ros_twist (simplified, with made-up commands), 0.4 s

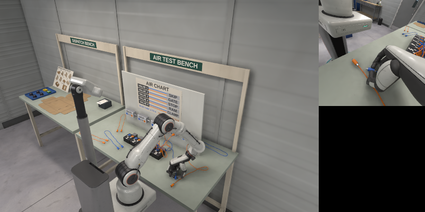R 426 -82 847, -34 -15 -93, -41 91 0, 0, tips 25 52 153, 26 82 154, 9 64 89, -15 60 80, -31 60 72. Base. Camera -537 -763 2063, 67 57 -46, 64 -77 -2

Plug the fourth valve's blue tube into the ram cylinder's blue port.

twist: {linear: {x: 0.001, y: 0.000, z: 0.022}, angular: {x: 0.00, y: 0.00, z: 0.00}}
gripper: {position: 0.000}
thumb: {thumb_x: 0.005, thumb_y: 0.024, thumb_z: -0.012}
index: {index_x: 0.005, index_y: -0.021, index_z: -0.013}
middle: {middle_x: 0.000, middle_y: 0.000, middle_z: 0.000}
ring: {ring_x: 0.000, ring_y: 0.000, ring_z: 0.000}
little: {little_x: 0.000, little_y: 0.000, little_z: 0.000}
cmd_vel: {linear: {x: 0.000, y: 0.000}, angular: {z: 0.000}}
